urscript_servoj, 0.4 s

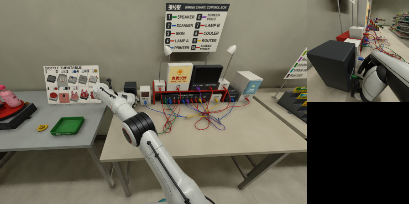R joints -36 57 43 -80 104 114, 794 292 37, 52 -3 -85, -6 -100 1, 13, tips 24 42 155, 24 91 157, 9 62 103, -14 58 92, -30 56 82. Torso joints 341. Base. Head -3 37. Camera 29 154 622, 80 -4 -60, -5 -100 0
servoj([-0.6348, 1.0017, 0.7565, -1.3952, 1.8205, 1.9869])
rq_move(231)
set_thumb([0.024, 0.042, 0.155])
set_index([0.024, 0.091, 0.157])
set_middle([0.009, 0.062, 0.103])
set_ring([-0.014, 0.058, 0.092])
set_little([-0.030, 0.056, 0.082])
set_torso([0.341])
set_base([0.000, 0.000, 0.0000])
set_head([-0.0513, 0.6441])

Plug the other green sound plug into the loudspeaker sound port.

servoj([-0.6589, 0.8239, 1.0051, -1.3520, 1.7322, 2.0597])
rq_move(208)
set_thumb([0.024, 0.034, 0.154])
set_index([0.024, 0.098, 0.156])
set_middle([0.009, 0.062, 0.105])
set_ring([-0.014, 0.058, 0.093])
set_little([-0.030, 0.056, 0.084])
